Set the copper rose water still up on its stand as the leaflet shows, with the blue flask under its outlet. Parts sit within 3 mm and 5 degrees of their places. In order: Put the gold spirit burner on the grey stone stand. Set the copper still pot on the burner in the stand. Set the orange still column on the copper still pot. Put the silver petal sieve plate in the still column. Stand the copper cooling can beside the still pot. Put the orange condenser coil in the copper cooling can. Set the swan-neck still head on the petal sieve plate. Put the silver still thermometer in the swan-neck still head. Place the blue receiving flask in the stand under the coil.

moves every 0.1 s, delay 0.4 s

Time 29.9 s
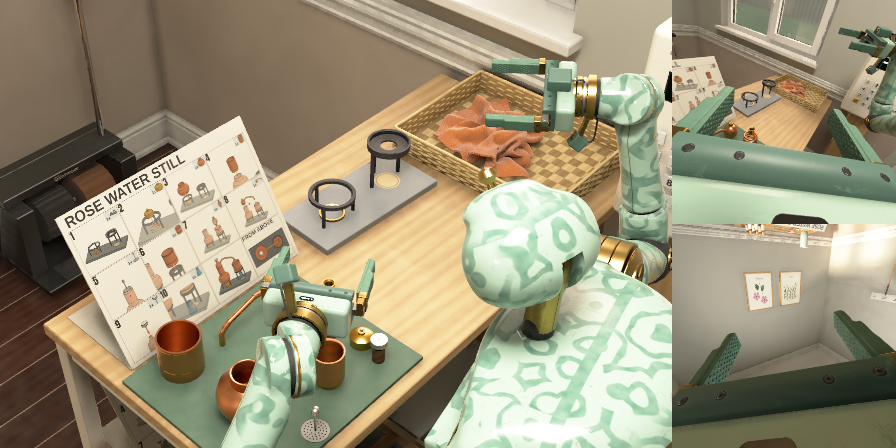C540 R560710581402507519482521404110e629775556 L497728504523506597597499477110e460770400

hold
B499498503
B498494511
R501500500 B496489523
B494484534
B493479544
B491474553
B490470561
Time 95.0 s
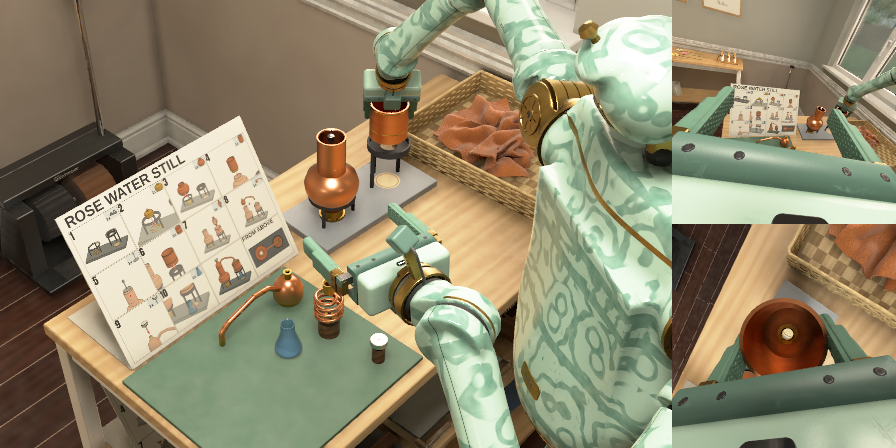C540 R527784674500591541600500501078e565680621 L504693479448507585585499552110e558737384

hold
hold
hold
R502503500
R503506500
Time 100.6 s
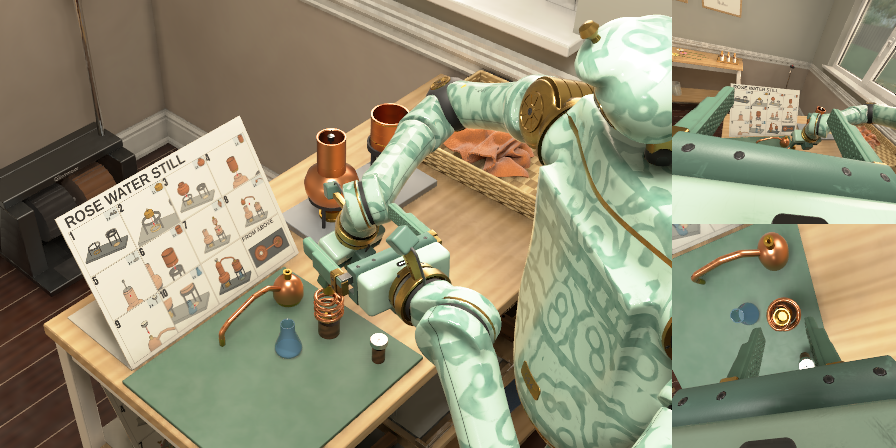C540 R500790560478594525573499568048e549733608 L504693479448507585585499552110e558737384

R494514504
R494517505
R495517505
R497514504
R498510503
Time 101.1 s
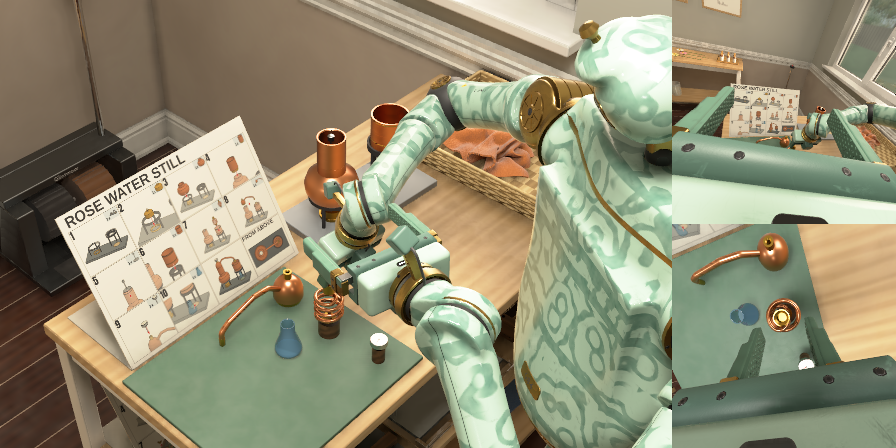C540 R499791560478594525574499568048e550733608 L504693479448507585585499552110e558737384

R499505502
hold
R500500500
R500500500500500500460
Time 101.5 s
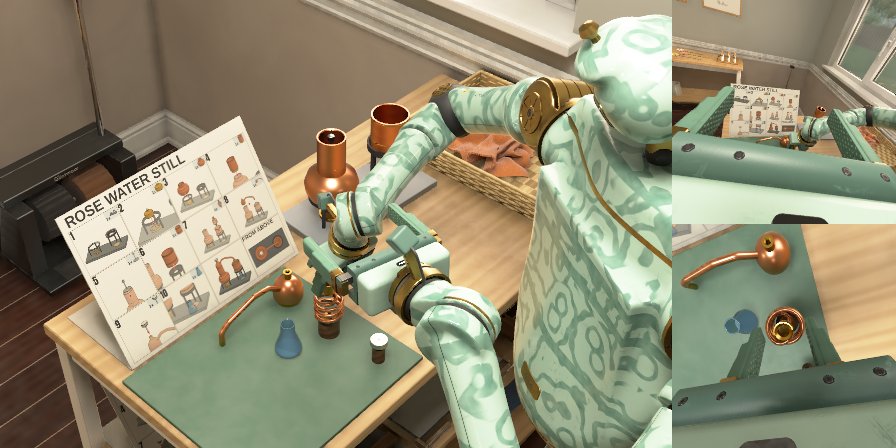C540 R497798562478594525574499568048e551736607 L504693479448507585585499552110e558737384

R500500500500500500460
R500499500500500500467
hold
R501498500
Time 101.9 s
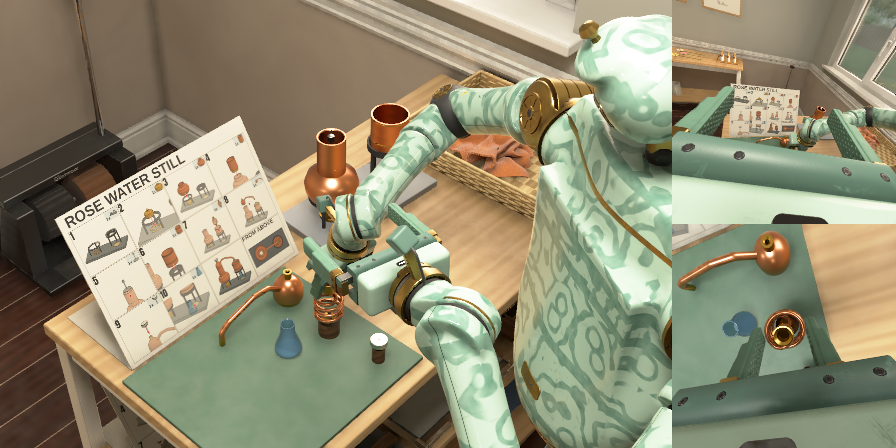C540 R497800563478594525574499568048e551736607 L504693479448507585585499552110e558737384

R501491499
R500483499
R500478501
R501474503
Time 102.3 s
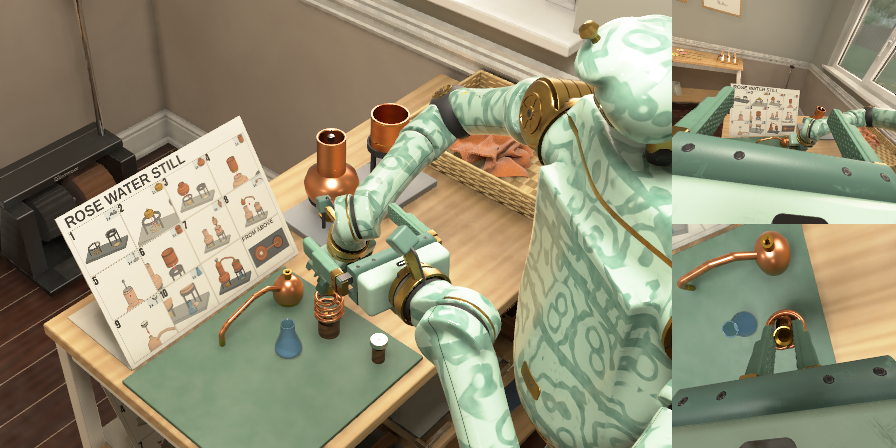C540 R497800563478594525574499568021e551736607 L504693479448507585585499552110e558737384

R505470515
R509469529500501500500
R512471540
R514475545500501500500
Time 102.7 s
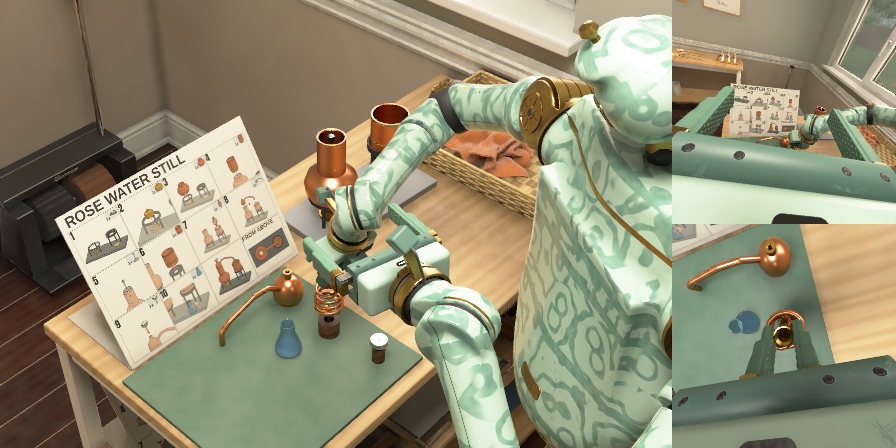C540 R497794563478594525573499568021e550734608 L504693479448507585585499552110e558737384

R514476547
R513477547500501499500e517411501
R514479548500502499500
R514480549
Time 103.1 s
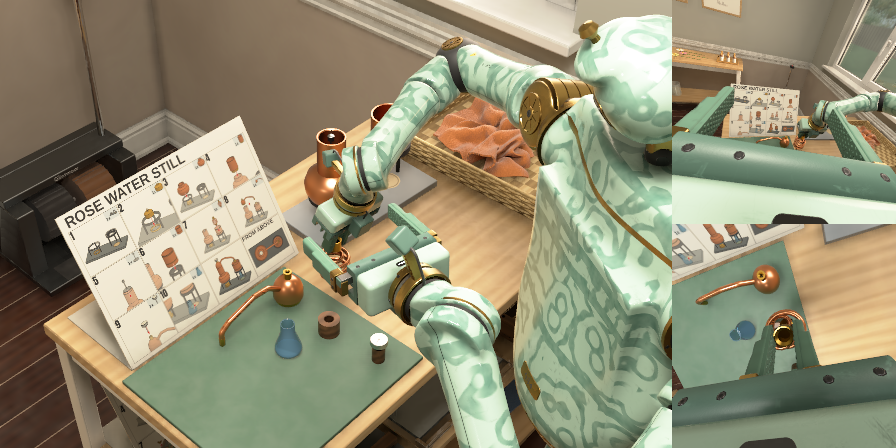C540 R500782574478594525574500567021e554714617 L504693479448506585585499552110e558737384

R515480550501501500500
R515481550501501500500
R515482549500502500500
R515483549
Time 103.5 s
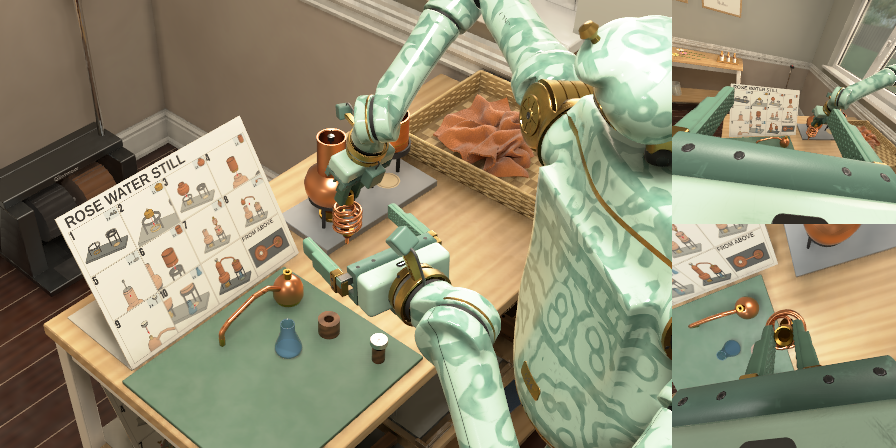C540 R505772595478594525575500566021e562677619 L504693479448506585585499552110e558737384

R514484550501501500500
R515484550
R515484550501501500500e519498500
R515485550e520506504
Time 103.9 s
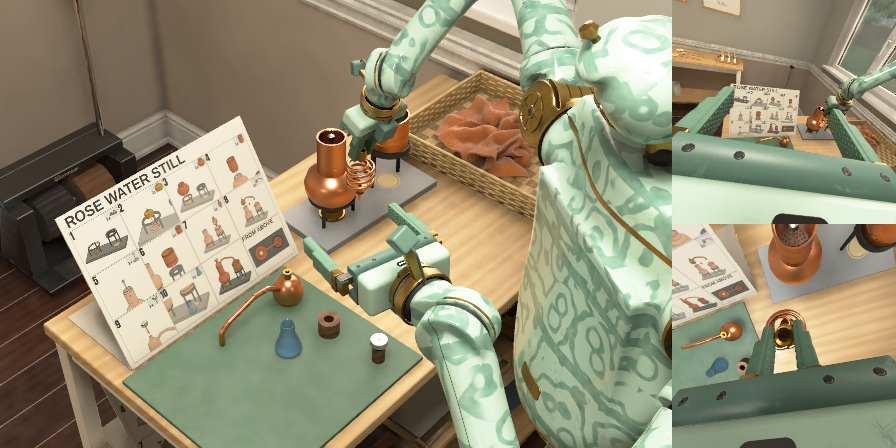C540 R511764616479594525576500565021e572660614 L504693479448506585585499552110e558737384

R515487550501501499500
R515488550
R515489549500501500500
R515491548
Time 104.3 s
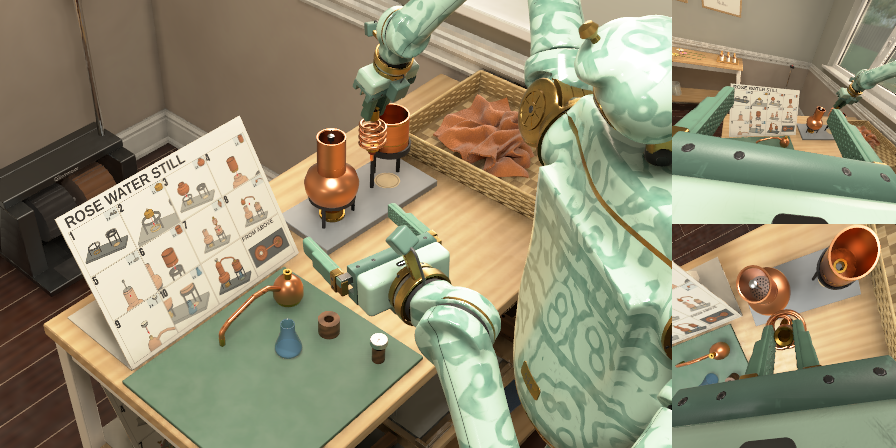C540 R517757639479594526577500563021e580655612 L504693479448507585585499552110e558737384

R512497538
R508501526
R503501513
R501500504
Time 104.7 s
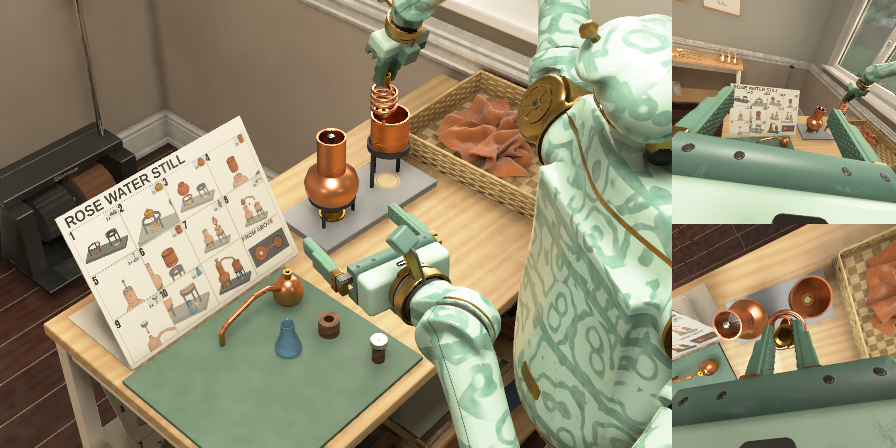C540 R523752660480594526578500562021e587661615 L504693479448507585585499552110e558737384

hold
hold
hold
hold
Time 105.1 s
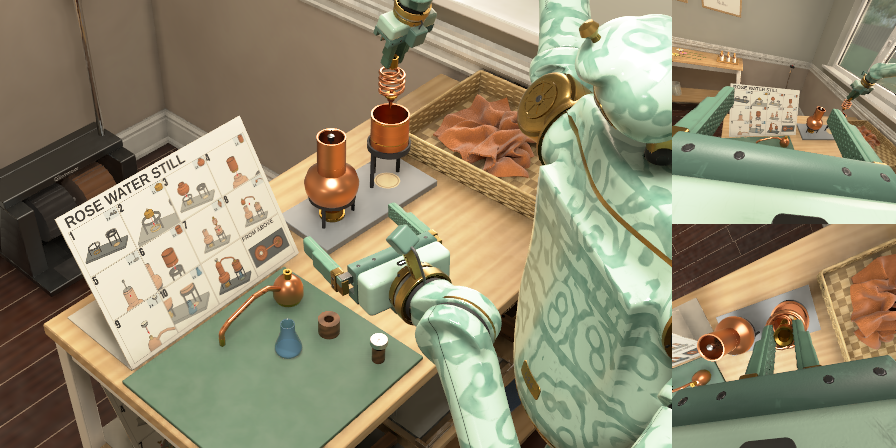C540 R526752673480594526578500562021e588667618 L504693479448507585585499552110e558737384

R500499499
hold
R500499499
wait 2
R500503501500501500500
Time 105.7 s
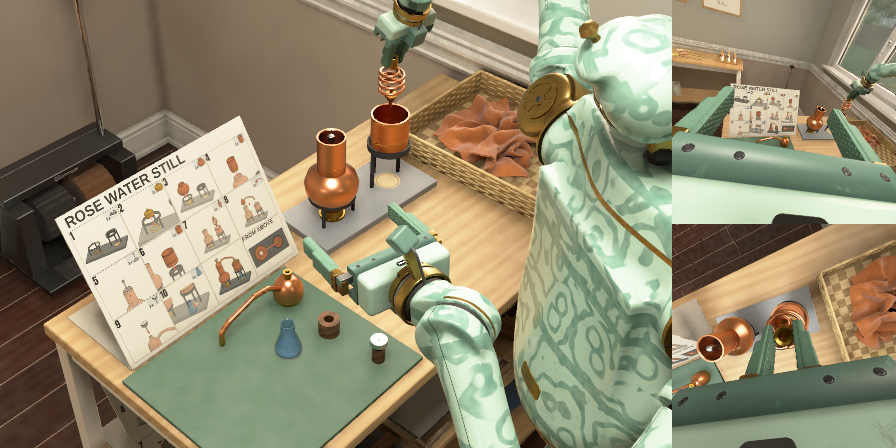C540 R526752673480594527578499562021e588667618 L504693479448507585585499552110e558737384

R501508501500502500500
R501512501500502500500
R500514500500502500500
R500518500
R501521500
R501522500
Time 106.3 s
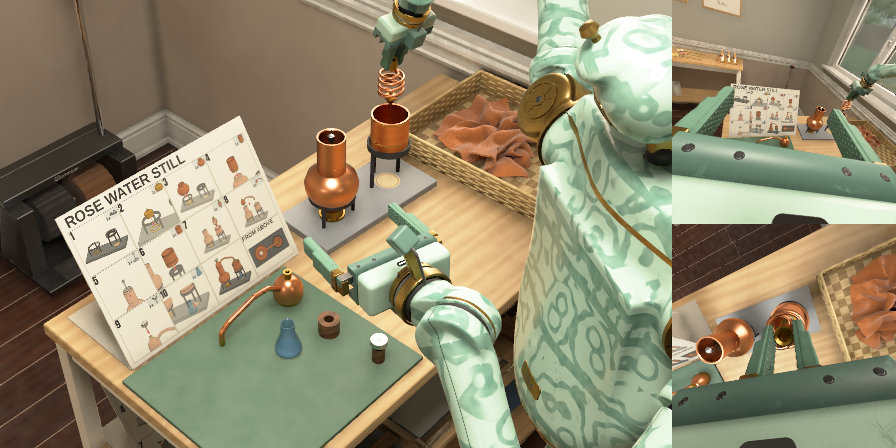C540 R526754673480594527579499561021e587668618 L504693479448507585585499552110e558737384

R500521499
R500518499
R501514499
R501510500
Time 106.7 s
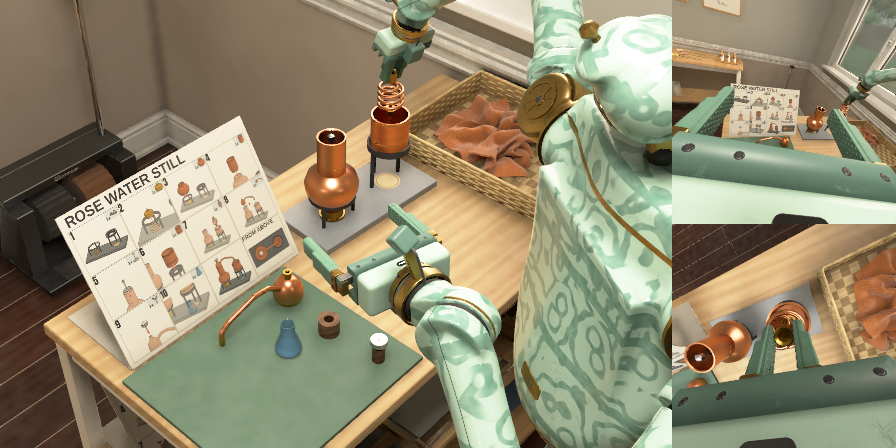C540 R526761673481594527580499560021e585671620 L504693479448507585585499552110e558737384

R501508500
R500507500
R500506500
R501507500
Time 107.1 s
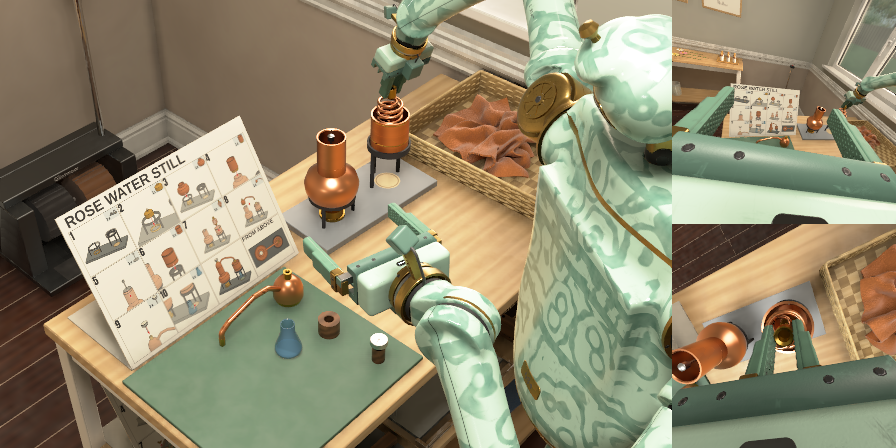C540 R526770673481594527580499560021e582675621 L504693479448507585585499552110e558737384

R501508499
R500507499
R500507500
R501508500
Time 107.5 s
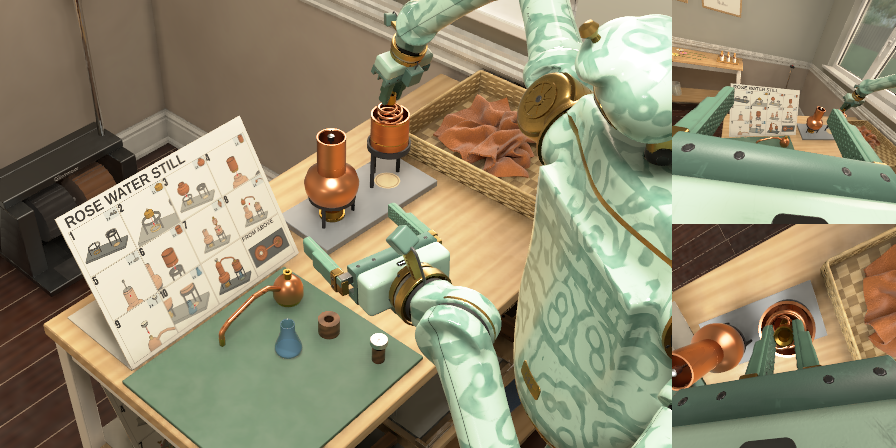C540 R526774673481594527580499559021e581677622 L504693479448507585585499552110e558737384

R501507500
R500504500
hold
hold
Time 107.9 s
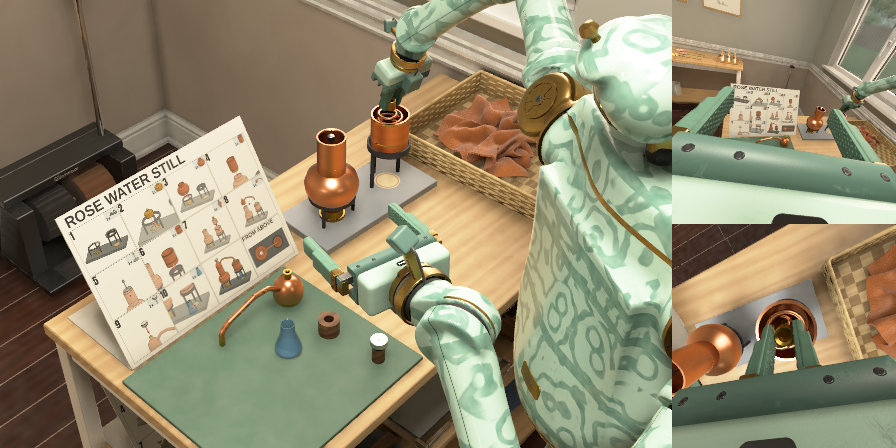C540 R527778673481594527580499560021e579679622 L504693479448507585585499552110e558737384

hold
R500501500500500500517
hold
hold
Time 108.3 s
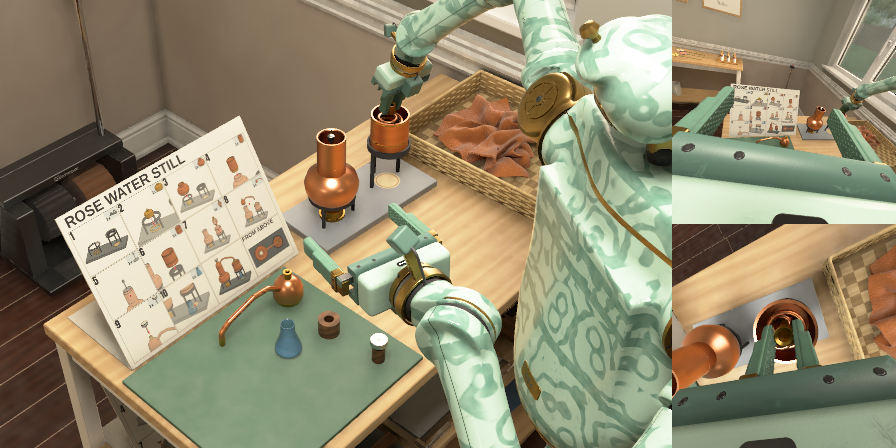C540 R527780673481594527580499559021e578680622 L504693479448507585585499552110e558737384

hold
R501497499
R502489498
R503480496
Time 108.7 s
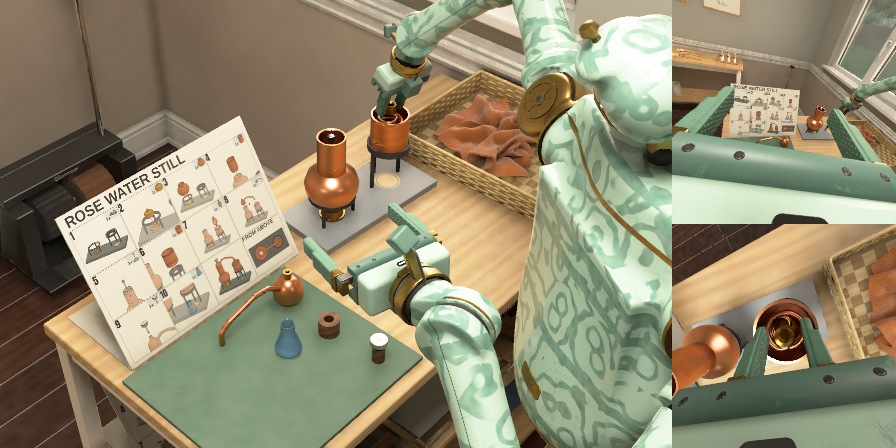C540 R527780673481594527580499559038e578680622 L504693479448507585585499552110e558737384

R505477485499502499500
R505478474497505499505
R497488463496507499500
R487499456496508499511
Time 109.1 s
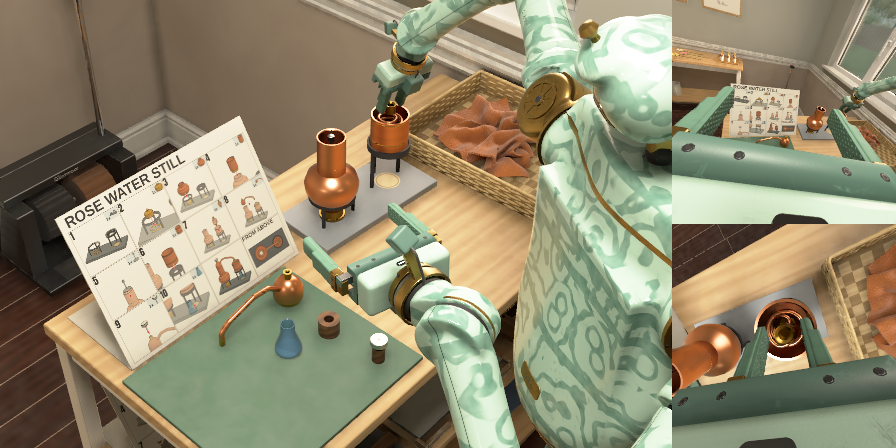C540 R527778673481594527580499559038e579679622 L504693479448507585585499552110e558737384

R480507454495508498500e482493497
R477510455495509498507
R476512456495509499500
R476513457495508499507
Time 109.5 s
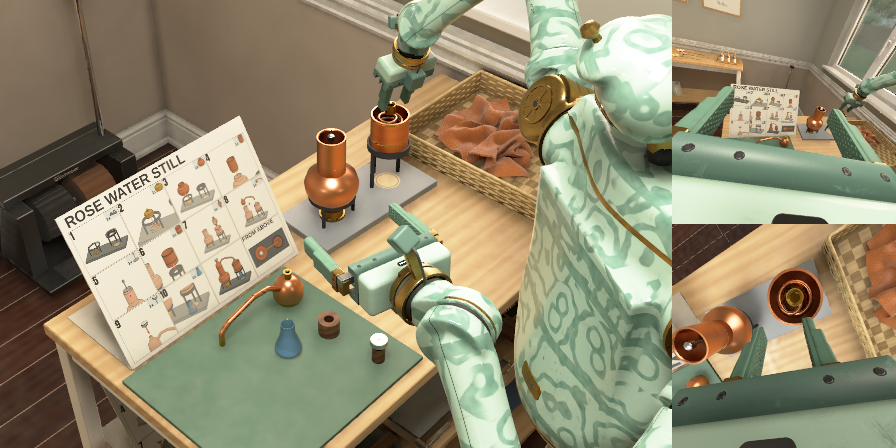C540 R527770660484595525585500553049e581668619 L504693479448506585585499552110e558737384

R475513458495508499500
R474514460495509499507
R473515460495509499500
R473516460495508499506
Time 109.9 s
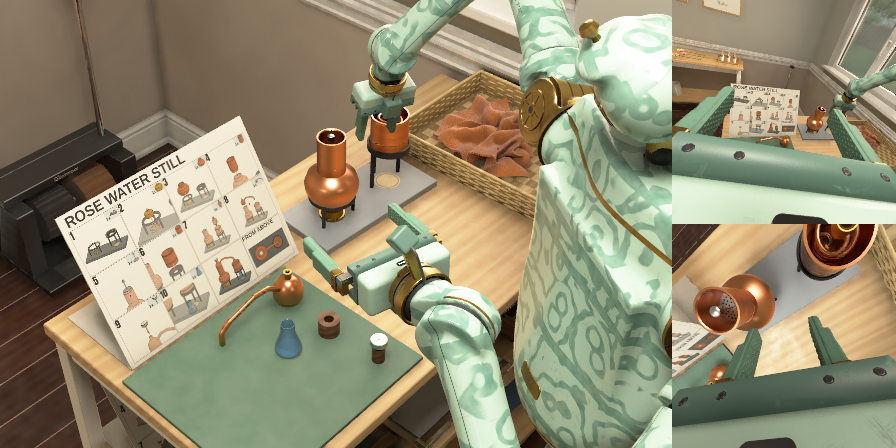C540 R519774643489597521591501542056e572667618 L504693479448507585585499552110e558737384

R473516460496508499500
R473517461496508499507
R473517462495508499500
R473518462495509499503
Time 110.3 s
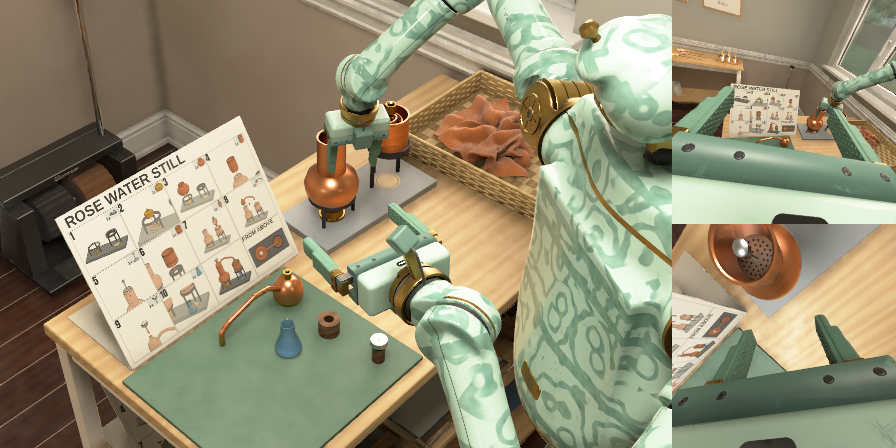C540 R507780625493599515595502530070e563676619 L504693479448507585585499552110e558737384

R472519462496509499500
R472520462496508499500e480556482
R473520464497506499500
R475520467498505500500
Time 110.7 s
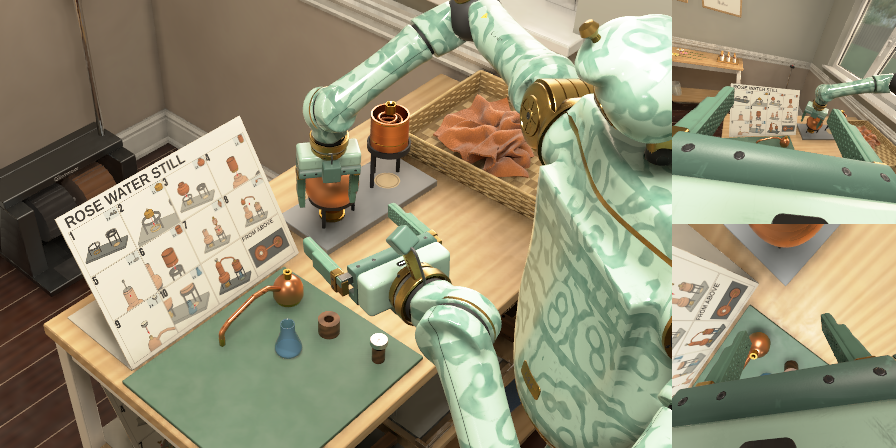C540 R494789605498600508599501516086e557697621 L504693479448507585585499552110e558737384

R481519475499503500500
R488516484
R494509493
hold
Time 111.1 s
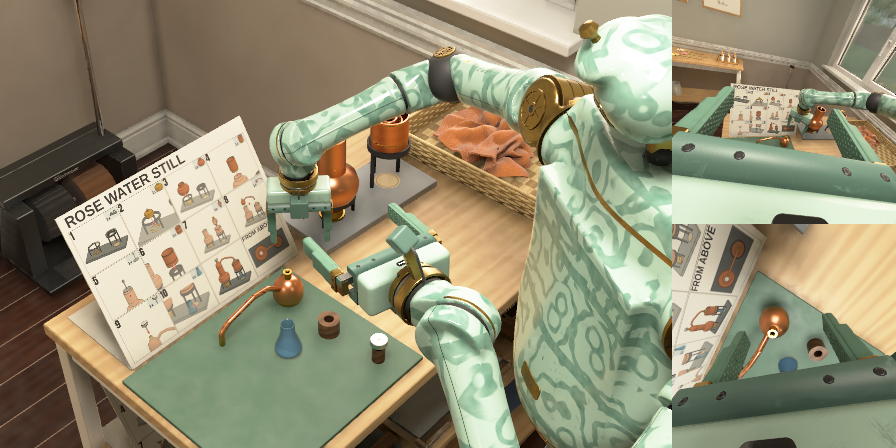C540 R483798589501600503600499505086e549722613 L504693479448507585585499552110e558737384

hold
hold
hold
R501500500
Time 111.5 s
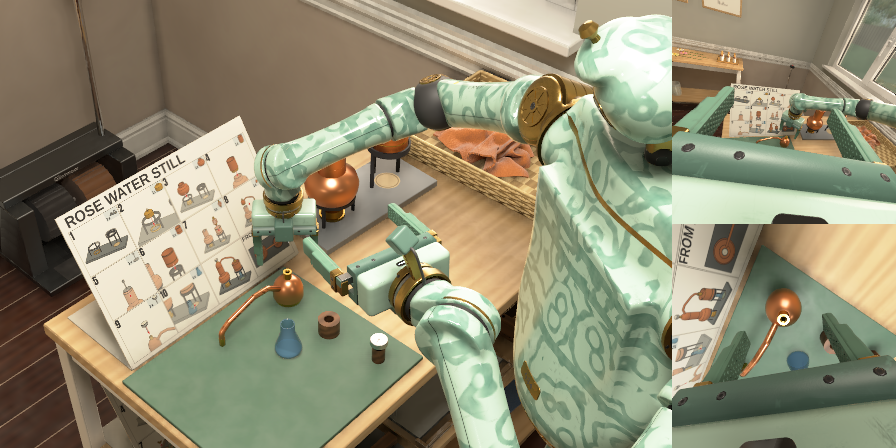C540 R478803583502600502600498503086e543731606 L504693479448507585585499552110e558737384

R501500501
R501500501
hold
hold
R500510500
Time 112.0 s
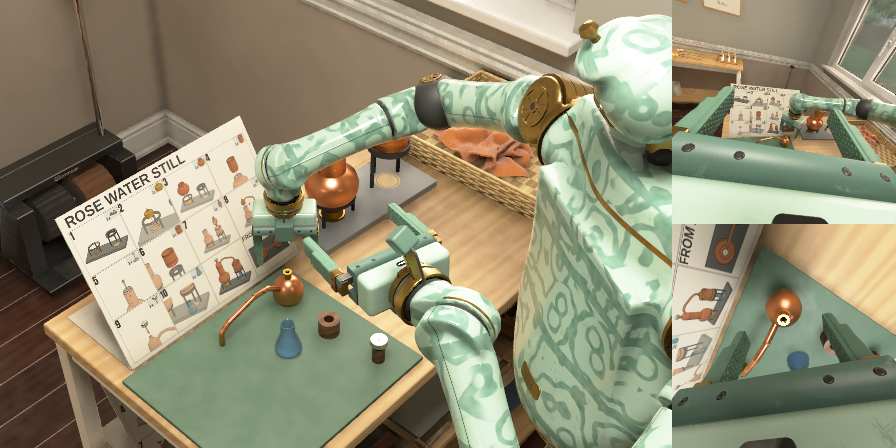C540 R478804583501600502600499503086e543731606 L504693479448507585585499552110e558737384

R500521500
R500527500
R500527500
R500524500
R501521500
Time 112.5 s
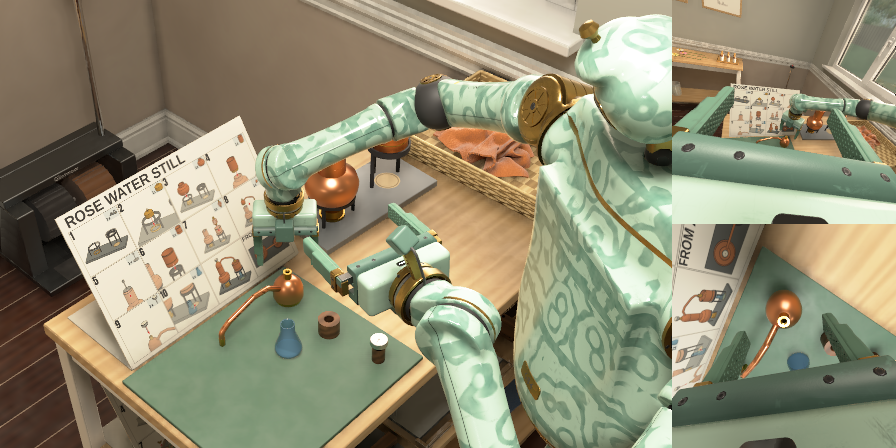C540 R478805583501600502600499503086e543732605 L504693479448507585585499552110e558737384

R501518500
R501514500
R500507501
hold
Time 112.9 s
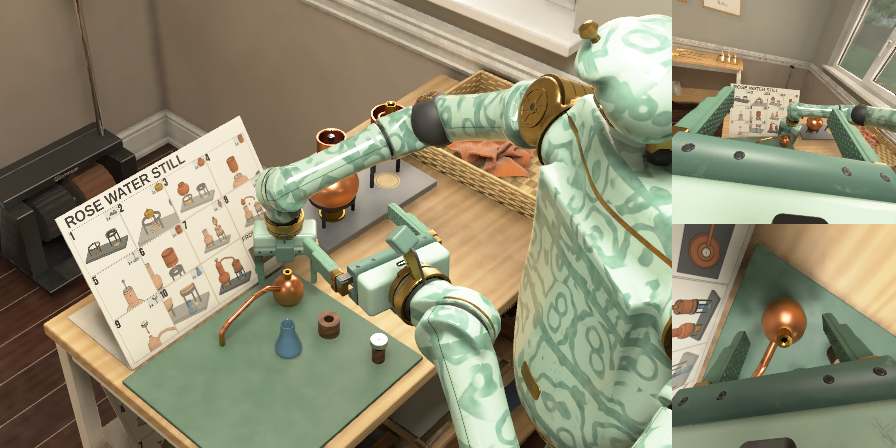C540 R478817583502600502600498503086e543738601 L504693479448507585585499552110e558737384

hold
R501499499500500500460
R501500500500500500460
R500500500500500500460
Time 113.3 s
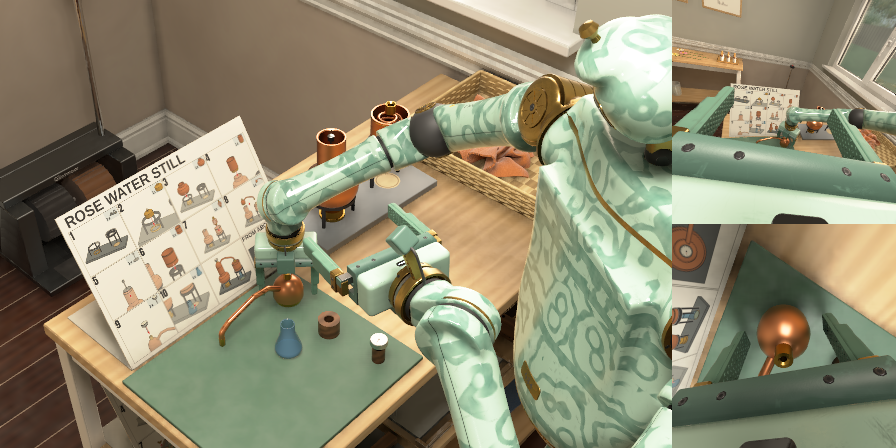C540 R478823583501600502600499503086e542741599 L504693479448507585585499552110e558737384

R500500500500500500460
R500498500500500500490
R499491501500496500490
R497484501500492500490
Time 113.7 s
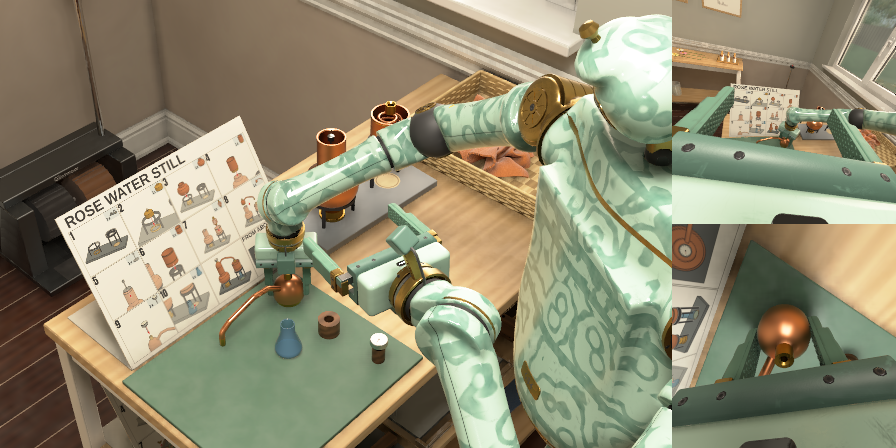C540 R478823583501600502600499503055e542741599 L504693479448507585585499552110e558737384

R496480502500487500500
R496480503500483500500
R496480503500482500500
R497480504500483500500
R497481504499482500500
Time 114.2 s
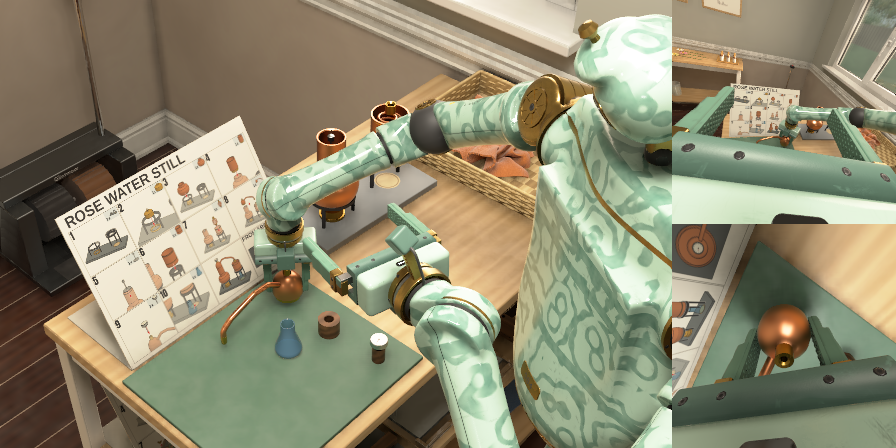C540 R477820583501600502600499509055e542739600 L504693479448507585585499552110e558737384

R498481506500482500500
R498481506500482500500
R498481506500482499500
R499481507499482499500
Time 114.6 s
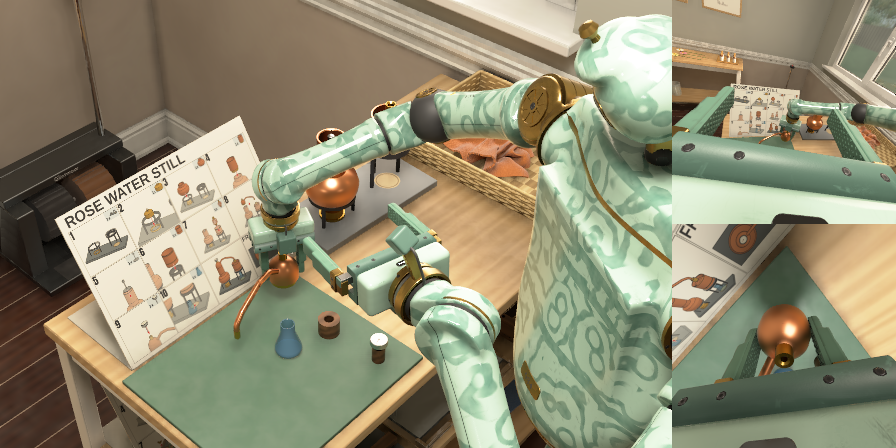C540 R476812585501600503595499532055e542735603 L504693479448507585585499552110e558737384

R500482507499482500500
R501482508500482500500
R501482509500483500500
R501482509500483500500
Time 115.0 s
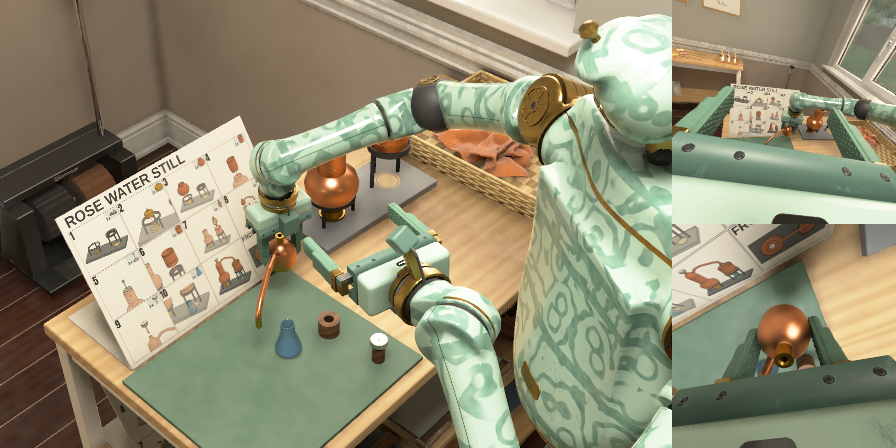C540 R475803587500600502580498560055e542731605 L504693479448507585585499552110e558737384

R501483509500482500500
R502483510499482500500
R503483510499482499500
R503484510500482499500
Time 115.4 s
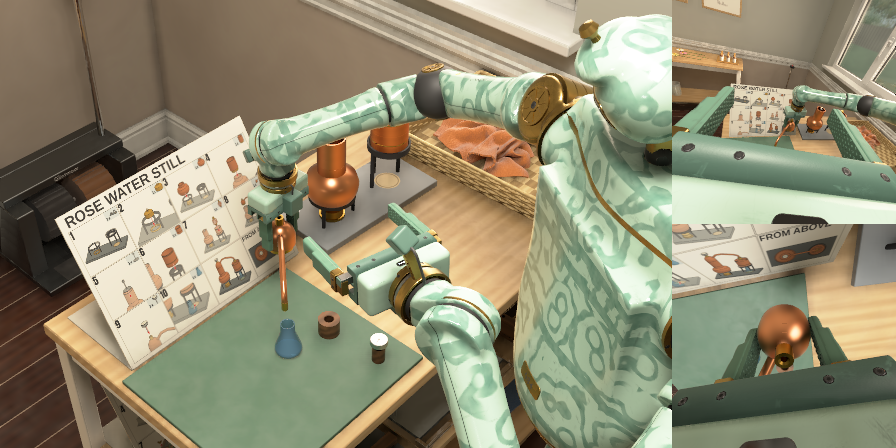C540 R474796591500600502561499579055e543726608 L504693479448507585585499552110e558737384

R503484511500482500500
R504484511500482500500
R504485512500483500500
R505485512500483500500
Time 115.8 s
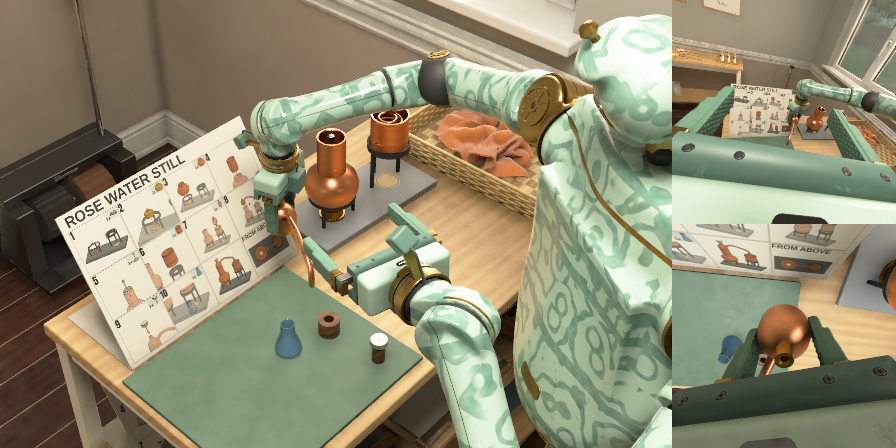C540 R475789595499600501540500592055e545722611 L504693479448507585585499552110e558737384

R505485512500482500500
R505485513500482499500
R506486513499482499500
R506487513499482500500
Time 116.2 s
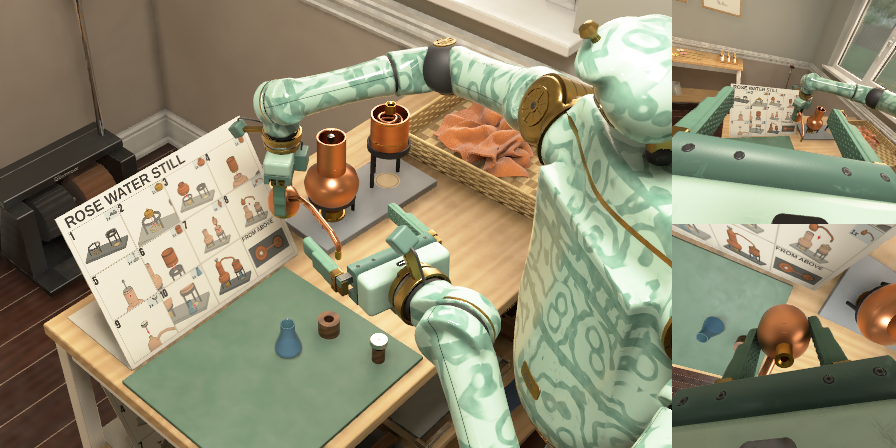C540 R476782600499600501510499600055e547717614 L504693479448507585585499552110e558737384

R506487513500482500500
R507487513500482500500
R507487514500483500500
R507488514500483499500
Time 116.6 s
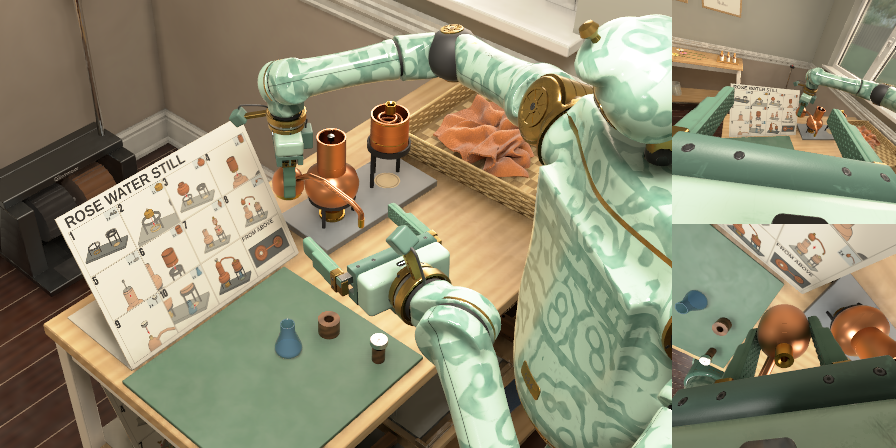C540 R478776606500600500482500598055e550712616 L504693479448507585585499552110e558737384

R507489514500482499500
R508489515500482500500
R508489515500482500500
R508489515500482500500
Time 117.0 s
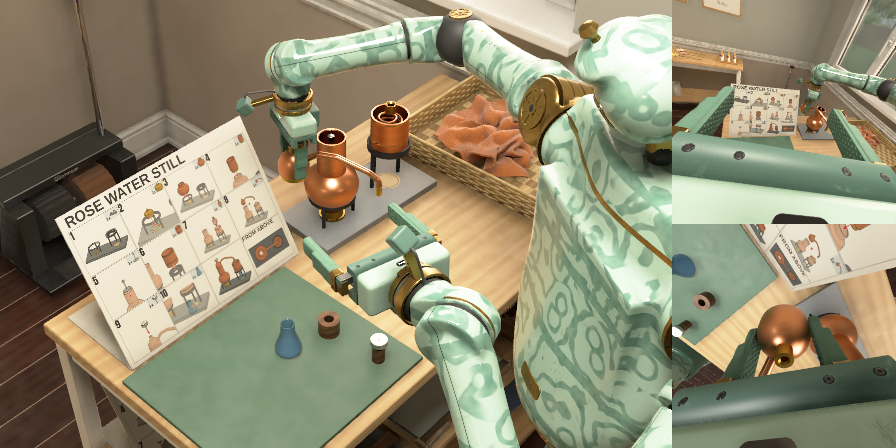C540 R481771611499600499459500591055e553706619 L504693479448507585585499552110e558737384

R509491515500482499500
R509491515500482499500
R509491515500482500500
R510492516500482500500
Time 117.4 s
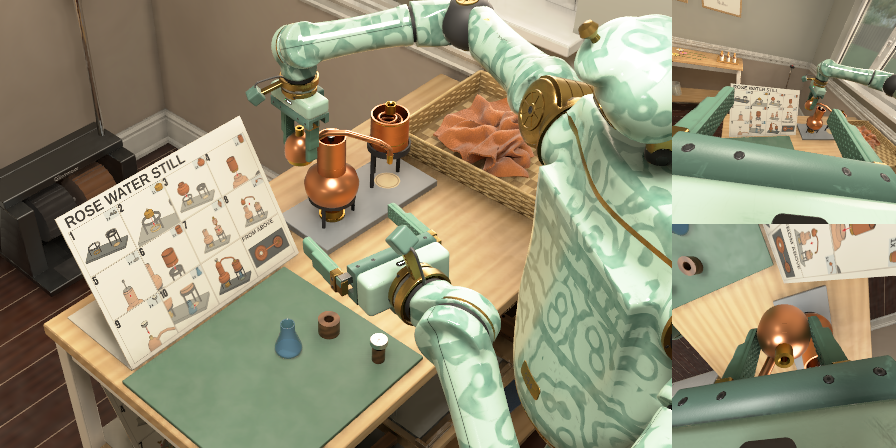C540 R484766619500600499433501574055e556700620 L504693479448507585585499552110e558737384

R510493516500482500500
R510494516500483500500
R510495516500482499500
R510496516500482499500
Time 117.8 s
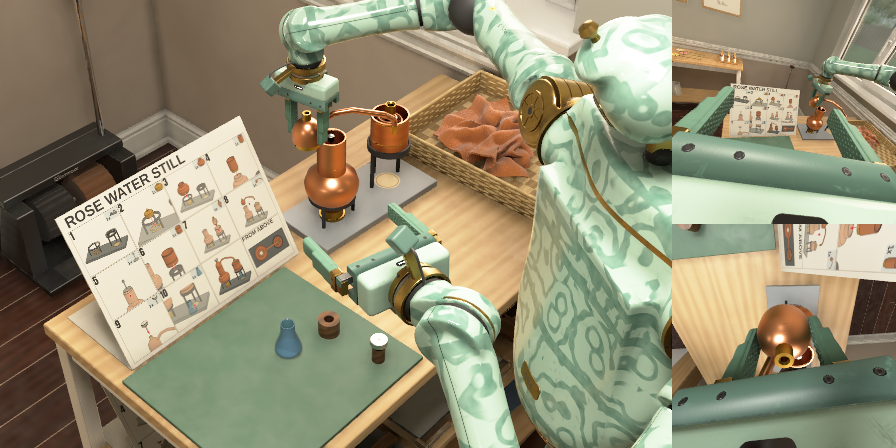C540 R487763625500600499415501553055e558693621 L504693479448507585585499552110e558737384

R510498516500482500500
R511502519500484500500
R513506519500487500500
R510513515501493500500
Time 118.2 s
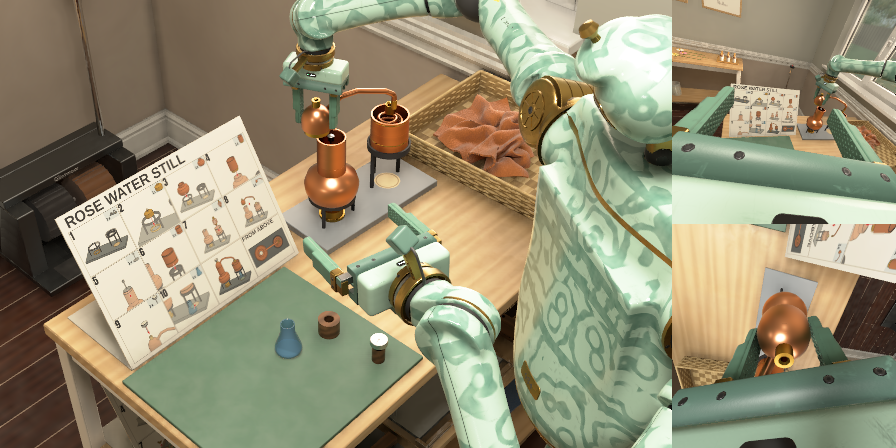C540 R491761632501600498405501531055e560688621 L504693479448507585585499552110e558737384

R507517510
R503512504
hold
R501498500
